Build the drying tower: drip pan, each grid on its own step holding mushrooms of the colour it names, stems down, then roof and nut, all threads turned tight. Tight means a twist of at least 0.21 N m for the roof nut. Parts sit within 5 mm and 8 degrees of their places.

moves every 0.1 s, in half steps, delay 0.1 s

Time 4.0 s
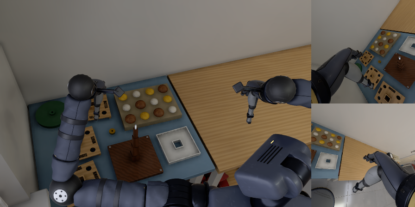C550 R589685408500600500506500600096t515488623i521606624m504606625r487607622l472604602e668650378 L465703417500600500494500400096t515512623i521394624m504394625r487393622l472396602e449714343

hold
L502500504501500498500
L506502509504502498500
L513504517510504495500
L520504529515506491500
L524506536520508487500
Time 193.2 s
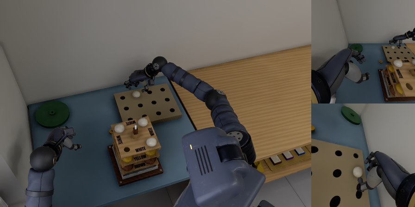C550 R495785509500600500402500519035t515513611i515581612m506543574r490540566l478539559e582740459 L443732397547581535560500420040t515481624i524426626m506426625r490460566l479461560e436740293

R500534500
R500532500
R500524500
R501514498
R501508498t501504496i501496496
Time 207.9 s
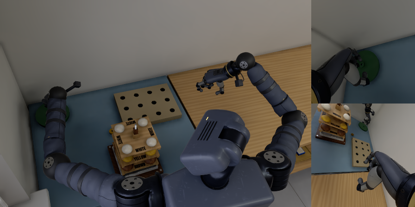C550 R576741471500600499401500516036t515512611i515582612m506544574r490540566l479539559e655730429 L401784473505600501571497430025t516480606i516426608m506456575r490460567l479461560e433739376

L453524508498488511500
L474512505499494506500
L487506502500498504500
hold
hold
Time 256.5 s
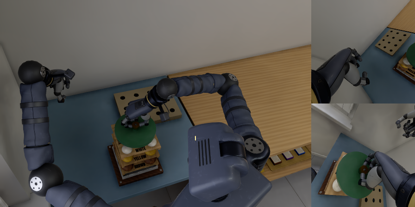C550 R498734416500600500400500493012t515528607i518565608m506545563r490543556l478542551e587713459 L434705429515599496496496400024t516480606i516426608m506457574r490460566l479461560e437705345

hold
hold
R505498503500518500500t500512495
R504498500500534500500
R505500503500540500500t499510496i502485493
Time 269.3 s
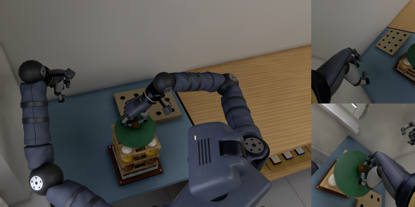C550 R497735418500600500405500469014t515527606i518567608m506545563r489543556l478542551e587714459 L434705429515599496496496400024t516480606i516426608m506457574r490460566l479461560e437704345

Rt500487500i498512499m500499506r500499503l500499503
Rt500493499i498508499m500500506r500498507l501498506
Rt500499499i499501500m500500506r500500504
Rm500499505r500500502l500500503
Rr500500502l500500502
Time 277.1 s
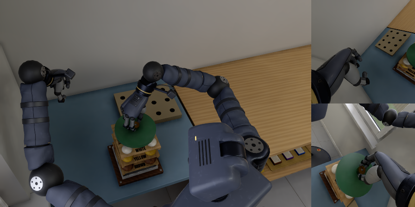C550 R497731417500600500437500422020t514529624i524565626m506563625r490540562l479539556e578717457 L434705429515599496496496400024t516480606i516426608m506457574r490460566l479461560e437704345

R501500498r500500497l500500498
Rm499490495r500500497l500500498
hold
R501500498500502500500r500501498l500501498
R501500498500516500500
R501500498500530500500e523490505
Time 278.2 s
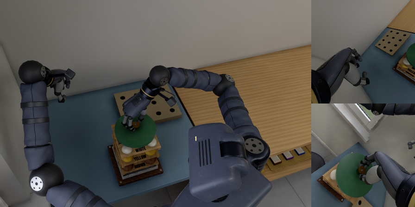C550 R497731417500600500418500443018t509530624i526563625m506564625r490542556l478542551e583714458 L434705429515599496496496400024t516480606i516426608m506457574r490460566l479461560e437704345

Rt514534486r499501499
R500500500500504500500
R500500500500514500500
R501500498500522500500t515534485i495482493
R501500498500526500500
R499500497500528500500
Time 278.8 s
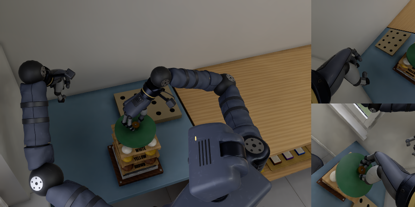C550 R497731417500600500412500452018t509530624i526563625m506562624r489543556l478542551e585714458 L434705429515599496496496400024t516480606i516426608m506457574r490460566l479461560e437704345

Rt518534485i495480492r500501500
R501500498500508500500
hold
R504498490t517533485i496478491m499492496
Rt513524491i497483494m499496498
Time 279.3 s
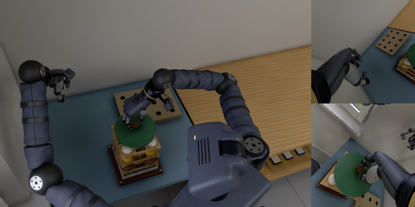C550 R497731418500600499407500462012t511533623i524564626m506556622r490543556l478542551e586713459 L434706430515599495496496400024t516480606i516426608m506457574r490460566l479461560e437704345

Rt504508498i499494498m500501500
R504498486500498500500t499498500i501500500m501504501
Rt500497500i500501500m501505501
Rt500496500i500502500m501505501
Rt502497500i500504500m500504500
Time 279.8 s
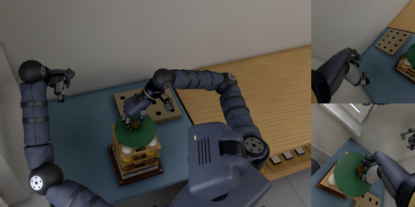C550 R497731417500600500407500462019t509529623i524566626m506560622r490543556l478542551e586713458 L434706429515599495496496400024t516480606i516426608m506457574r490460566l479461560e437704345

Rt505489501i500511500m500514502r500498503l500498504
Rt507486501m500518502r500499503l500499503
Rt505489501m500515502r500498506l501498505
Rt502497500m500505501r500499504l501500503
Rm500499501l500500503
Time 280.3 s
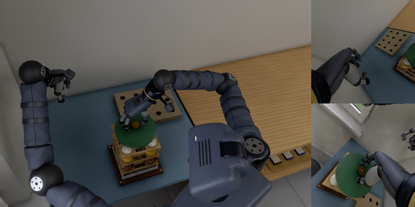C550 R497731417500600500408500462049t515514625i524578626m506579625r490541561l478540555e586713458 L434705429515599496496496400024t516480606i516426608m506457574r490460566l479461560e437704345

Rm500498500r500500502l500500502
Rr500500502
Rt500501500r500500502l501500501
Rr500500502l501500501
hold
Rl500499501
Ri499499499
R501500498t500505500i499496500m500498500
R502500497t500503500m500497500
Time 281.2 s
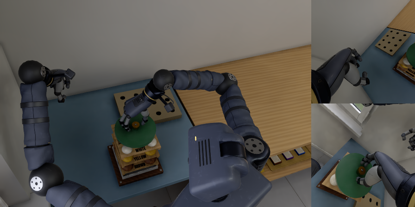C550 R497731417500600500408500462046t515516624i524577625m506577625r490541566l478539559e586713458 L434705429515599496496496400024t516480606i516426608m506457574r490460566l479461560e437704345

R502500497t499504500i500495500m500495500
Rt499504500i500494500m500495500
Ri500494500m500495500
Rt500504500i500495500m500495500
Rt500504500i500494500m500495500
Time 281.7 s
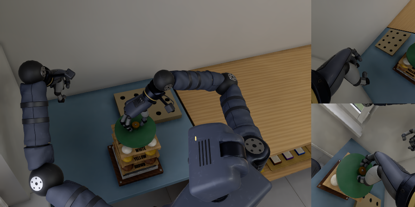C550 R497731416500600500408500462032t515523624i523568626m506570625r490541566l478539559e586713458 L434705429515599496496496400024t516480606i516426608m506457574r490460566l479461560e437704345

Rt500504500i500494500m500495500
Rt500504500i500494500m500495500
Rt501500500i500499499m500498500
Rt501513497i499492498m500495498r500500499l501500499
Rt503526491i498486495m500489495r500500497l501500497
Rt503527491i498485495m499489495
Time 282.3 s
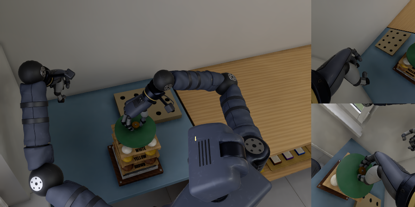C550 R497731416500600500408500462022t515527624i524563626m506564625r490541564l479539558e586713458 L434705429515599496496496400024t516480606i516426608m506457574r490460566l479461560e437704345

Rm499488495r500500497l501500497
Rt502524492r500500497l501501497
hold
Rt503524492r500500497l500500498
Rl500500498
R500498500500502500500r500501497
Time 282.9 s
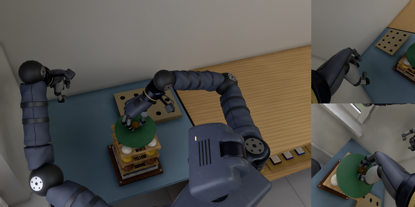C550 R497731416500600500408500462020t515528624i525562625m505564625r490540559l479539554e586713458 L434705429515599496496496400024t516480606i516426608m506457574r490460566l479461560e437704345

R500498500500512500500
R499498497500522500500r500501498l500501499
R499498497502526501500t504526491i497486495r500501499
R498500499500526500500t506530489i496484495m500487495r500501499l500501499
R498498499500516500500t508533487i496483494m500485494l500501499e502488501
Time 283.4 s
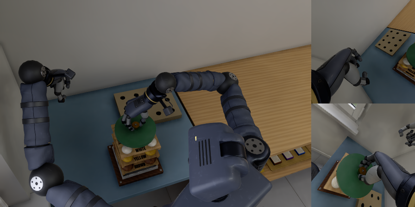C550 R498731416500600500403500477020t512528624i525561625m505564625r490542557l478541552e586711459 L434705429515599496496496400024t516480606i516426608m506457574r490460566l479461560e437704345

Rt509534486i496482493m500484493r499501499
R499500502500502500500t511534486
hold
R500500500500504500500
R500500500500518500500
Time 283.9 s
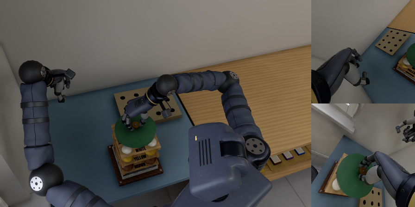C550 R497731416500600500402500482020t511528624i524561626m506564625r489543556l478542551e587710459 L434705429515599496496496400024t516480606i516426608m506457574r490460566l479461560e437704345

R498500499501528498500t512535485
R498500499501522498500
hold
Rt515535485
hold
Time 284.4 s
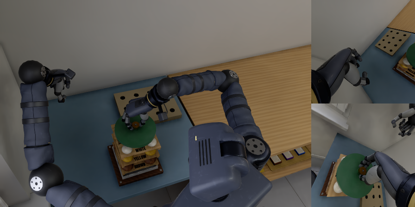C550 R497731416500600500400500496019t509528624i524561626m506564625r489543556l478542551e586709458 L434705429515599496496496400024t516480606i516426608m506457574r490460566l479461560e437704345

R499498497500504500500
R499498497500518500500t516535485
R498500496500528500500
R498500496500522500500
Rt518535484i496482492
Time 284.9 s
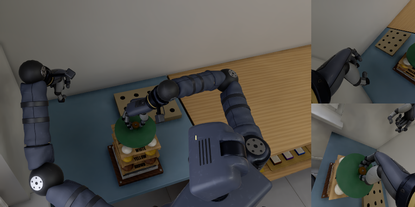C550 R497731416500600500400500510019t508528624i524561625m506563625r489543556l478542551e584707458 L434705429515599496496496400024t516480606i516426608m506457574r490460566l479461560e437704345

hold
Rt520536484
R499498494500504500500
R499498494500518500500
R498498492500530500500t521536484
R498498492500524500500
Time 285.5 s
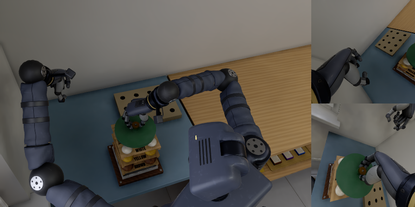C550 R497731416500600500402500518019t508528624i524561625m506563625r489543556l478542551e583706458 L434705429515599495496496400024t516480606i516426608m506457574r490460566l479461560e437704345

hold
hold
Rt514528491i498486495m499487495
Rt491500501i500498500m500496499
Rt481475508i501506502m501504501
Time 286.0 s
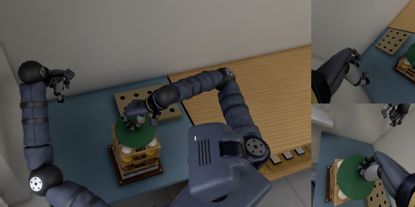C550 R495731415500600500403500525000t528550617i522554623m506559624r489543556l478542551e581705458 L433706429515599496496496400024t516480606i516426608m506457574r490460566l479461560e437704345

Rt483476506i501509502m501506501
Rt484478504i501508501m500506500
Rt486478504i501506500m500505500 L504500505
Rt486468503i500513500m500512500r500500503l500499504
R513506513501500498500t487458502i500518500m500516500r500499504l500499503 L507498507499500502500
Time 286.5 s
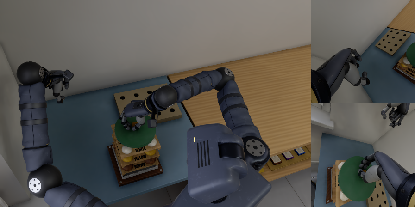C550 R495730413499600499403499525011t522541620i524565625m506568625r489543556l478541551e581705458 L433705428515599496496496400024t516480606i516426608m506457574r490460566l479461560e437704345

Rt486453502m500512500r500498507l501498506 L508498505
R514508511t486458498i500507500l501500503
Rt501498500r500501503l500500503 L503500502
Rt506513502r500500502l500500502
R494500494t506514503 L493500493
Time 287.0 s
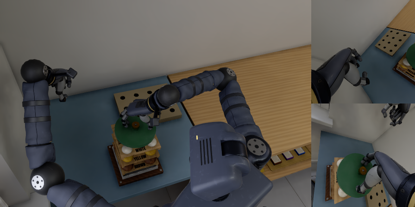C550 R497731416500600500403500525069t510498622i524582625m506582625r490541564l478540557e582705458 L435705430514599495496496400024t516480606i516426608m506457574r490460566l479461560e437704346

Rt504509501
Rt502505500r500499501l501500501
R503498502t501503500
Rr500500501 L502500501
R500496500t500496500i500505500m500504500 L500500500
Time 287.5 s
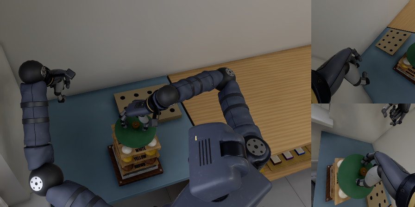C550 R497731415500600500403500525056t515511624i524582625m506582625r490540566l479540559e581705458 L434705429515599495496496400024t516480606i516426608m506457574r490460566l479461560e437704345

R500488500
R500482500l500499500
R500482500e498480496
R500476500e501480498
R501460498
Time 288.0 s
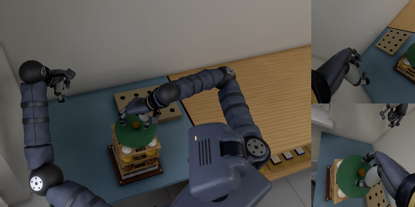C550 R497727415500600500403500525064t515507624i524587625m507586625r490540566l478539559e581702457 L434705429515599495496496400024t516480606i516426608m506457574r490460566l479461560e437705346

R501442498t500497500i500503500m500503500
R500428500
R500414500i500502500
R500402500
R500404500
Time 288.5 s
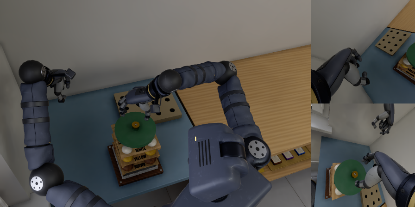C550 R497708415500600500403500525070t515505624i524589625m507589625r490540566l478539559e578691455 L434705429515599495496496400024t516480606i516426608m506457574r490460566l479461560e437704346

R501418498
R501440498
R500464500
R499484502
hold
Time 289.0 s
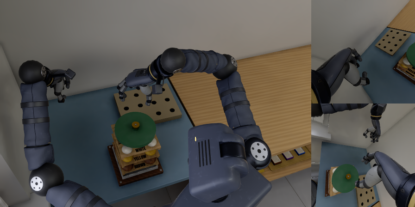C550 R497691415500600500403500525070t515505624i524589625m507589625r490540566l478539559e576683452 L434705429515599495496496400024t516480606i516426608m506457574r490460566l479461560e437704346

hold
R501500498
hold
hold
hold
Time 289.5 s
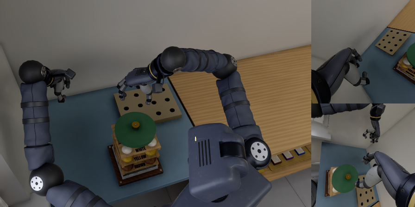C550 R497691415500600500403500525070t515505624i524589625m507589625r490540566l478539559e576683452 L434705429515599495496496400024t516480606i516426608m506457574r490460566l479461560e437704346

hold
hold
hold
hold
hold
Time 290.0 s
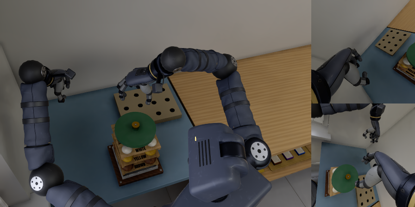C550 R497691415500600500403500525070t515505624i524589625m507589625r490540566l478539559e576683452 L434705429515599495496496400024t516480606i516426608m506457574r490460566l479461560e437704346

hold
hold
hold
hold
hold
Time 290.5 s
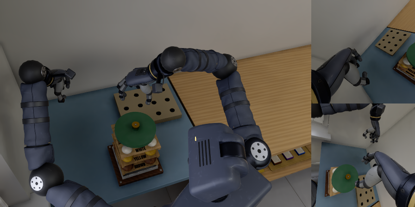C550 R497691415500600500403500525070t515505624i524589625m507589625r490540566l478539559e576683452 L434705429515599495496496400024t516480606i516426608m506457574r490460566l479461560e437704346

done
